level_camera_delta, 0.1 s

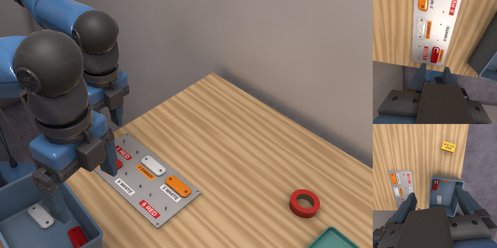R -127 511 385, 6 100 -3, -56 1 -83, 94. L -138 620 635, 0 100 0, -70 0 -71, 42. Camera 743, 3 69 72, 100 -5 0

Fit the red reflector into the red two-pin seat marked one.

R500525500500500500500 L500525500
